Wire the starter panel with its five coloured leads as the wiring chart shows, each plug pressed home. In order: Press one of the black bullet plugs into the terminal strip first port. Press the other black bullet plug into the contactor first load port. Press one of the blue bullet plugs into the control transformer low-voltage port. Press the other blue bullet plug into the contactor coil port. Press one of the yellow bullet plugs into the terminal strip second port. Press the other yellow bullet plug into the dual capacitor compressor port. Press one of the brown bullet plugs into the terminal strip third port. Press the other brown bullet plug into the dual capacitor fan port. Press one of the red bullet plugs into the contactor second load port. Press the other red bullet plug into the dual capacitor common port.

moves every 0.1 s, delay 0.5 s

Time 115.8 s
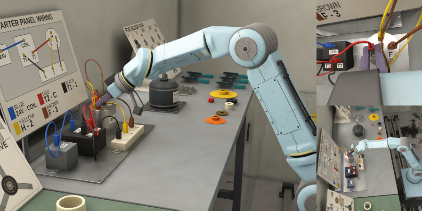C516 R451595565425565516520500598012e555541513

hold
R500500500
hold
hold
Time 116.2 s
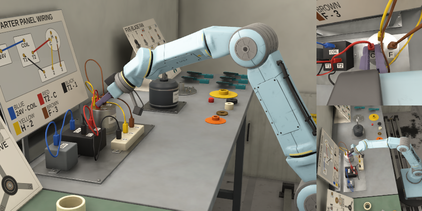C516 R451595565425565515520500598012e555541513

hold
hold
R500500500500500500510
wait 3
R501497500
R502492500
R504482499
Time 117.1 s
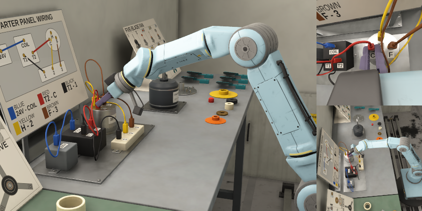C516 R451595565425565515520500598019e555541513

R507471498
R509463497
R508457497
R506456498500500500503
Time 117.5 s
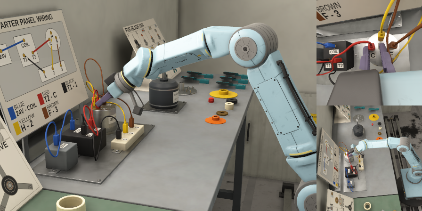C516 R451594565425565515520500598022e555541512

R503458499
R502462500
R505464499
R511470497500500500505
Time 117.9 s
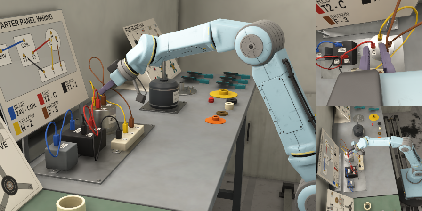C516 R454581564425565515520500598022e559538509

R519477494
R527490492500501499500
R535504489500502499503
R541516488500502499505
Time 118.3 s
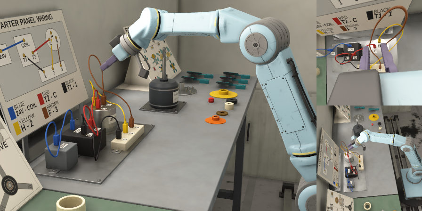C516 R456563563425565515520500598025e561537508

R543525488500501498500
R539531489499501498503
R532534490
R524532492500501499503
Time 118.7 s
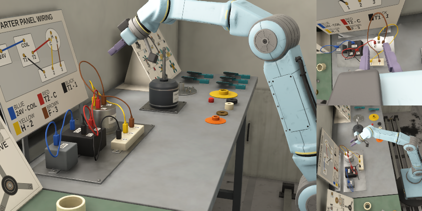C516 R466555560426565516521500598032e571533503

R516527495
R509520497
R503513500
R500507500
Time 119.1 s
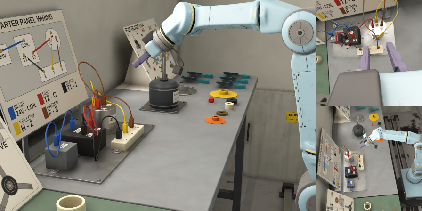C516 R483566555427566517524501597038e587529496

hold
R500500500500500500503
hold
hold
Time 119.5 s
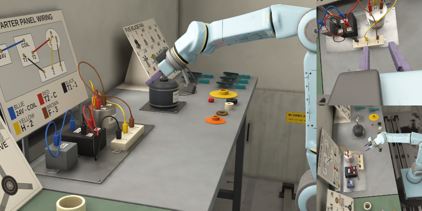C516 R489577553428567518524500597041e590529495

hold
hold
hold
hold
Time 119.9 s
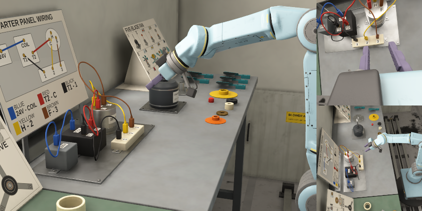C516 R489578553428567518524500597043e590529495

hold
hold
hold
hold
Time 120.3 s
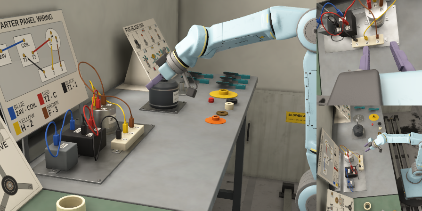C516 R489578553428567518524500597044e590529495

hold
hold
hold
hold
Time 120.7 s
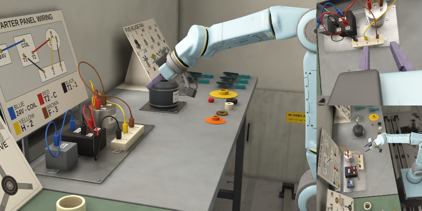C516 R489578553428567518524500597044e590529495

done
